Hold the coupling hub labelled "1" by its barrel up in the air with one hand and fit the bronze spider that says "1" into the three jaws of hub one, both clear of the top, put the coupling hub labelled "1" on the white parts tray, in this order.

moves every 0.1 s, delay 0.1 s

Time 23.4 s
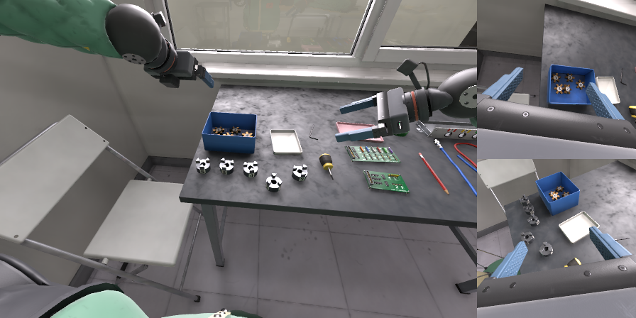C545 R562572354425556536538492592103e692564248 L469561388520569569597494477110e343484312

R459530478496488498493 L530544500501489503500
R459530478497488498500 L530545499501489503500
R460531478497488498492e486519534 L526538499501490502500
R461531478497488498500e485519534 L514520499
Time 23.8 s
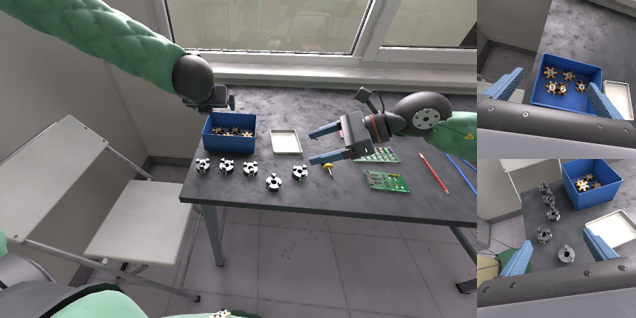C545 R544586344422559519521496598088e687572260 L482580388505570572600499494110e372477336

R465527480497490498500e485518531
R480513488e491510517
R493502496500498499500 L498498498500500500500
R500499499500499500500 L499499499
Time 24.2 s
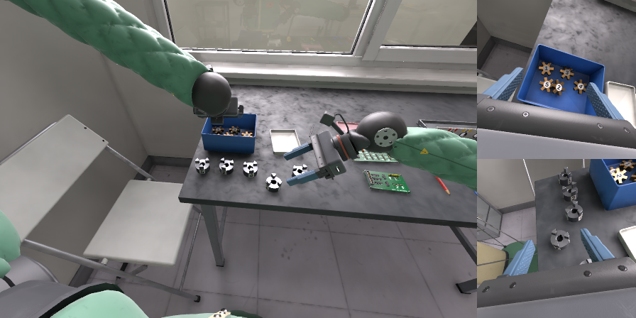C545 R532596337421562507508500600080e683577270 L486586388501569572600500499110e381477342

hold
hold
hold
hold
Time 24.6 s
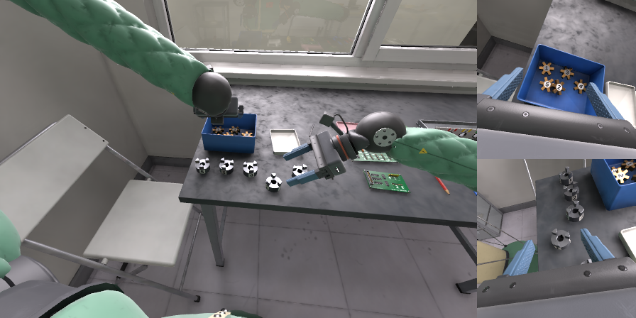C545 R532596337421561506508500600080e682577271 L486586388501569572600500499110e381477342

R498498499 L498498499
R498497499 L498497499
hold
hold
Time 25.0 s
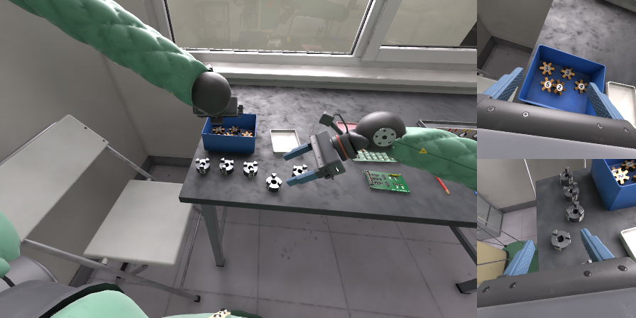C545 R531596337421561506508500600080e682577271 L485585388501569572600500499110e380477342

R499499499 L499499499
R499499499500500500480 L499499499500500500460
R497508500500499502500 L498501502496499500460e496510505
R495523502501498505476 L496504506490497499460e488521507
R493530502501498506500 L494507510486495499460e487522507
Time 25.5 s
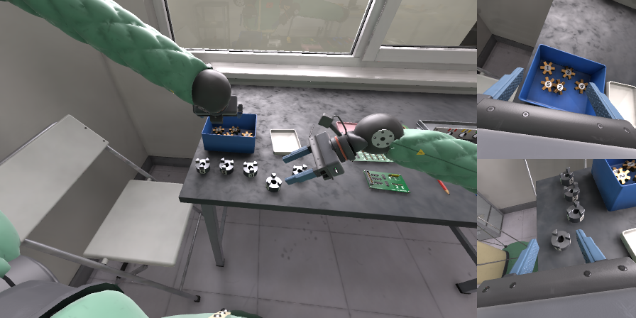C545 R531598337420560505507500600057e682578271 L485586389500572569600500500098e379478342

R491526502500498504500 L494507511485495499460e493515506
R489521500500499502500 L495506510485495499468
R488518500 L495506509485495499500
R490514499 L496508508486495499500
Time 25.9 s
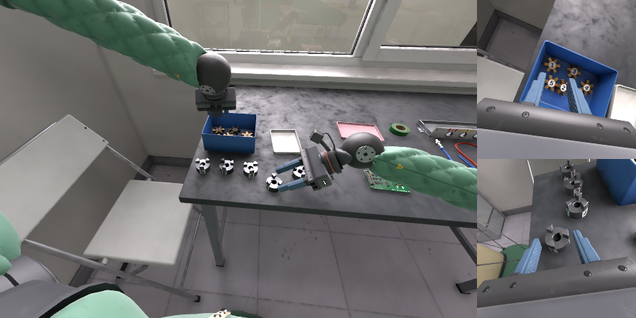C545 R527609338417555504504500600056e680586271 L483589393496585552600500507037e375484343

R493508500500500500474 L496510508488495499500
L496516508491497499500
R499500499 L497523507495499499500
L498529505
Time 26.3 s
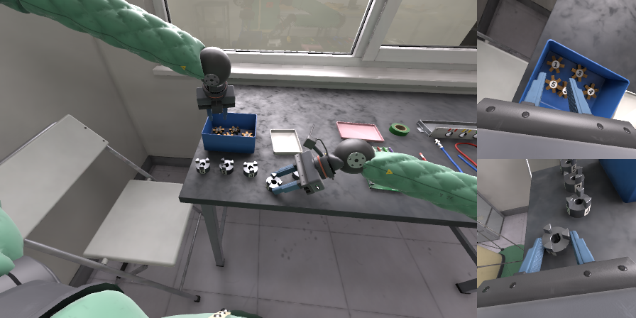C545 R525613338417555504504500600045e679589272 L482595397495592538599500513037e375487345

L499529505e510518517
L499522504e509516514
Le505509508
L499501499500500500500
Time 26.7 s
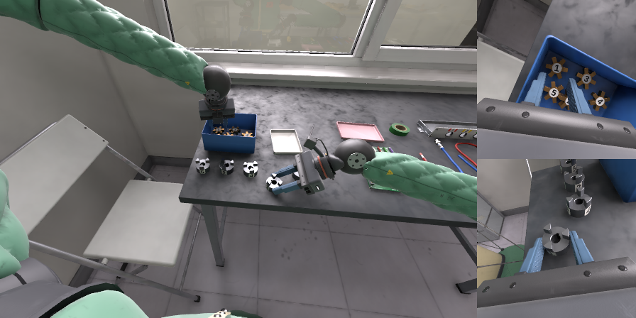C545 R525613338417555504504500600044e679589272 L481606399495593537599500513037e377492350

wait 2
R499499500
hold
L501498499
hold
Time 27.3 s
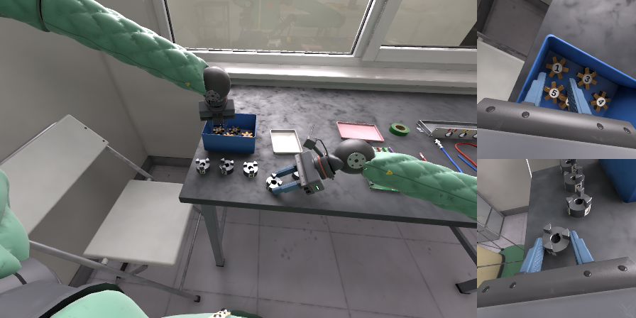C545 R525613338417555504504500600044e679589272 L481606399495593537599500513037e377493351

hold
hold
R500483499 L499506502
R499468500 L498513504
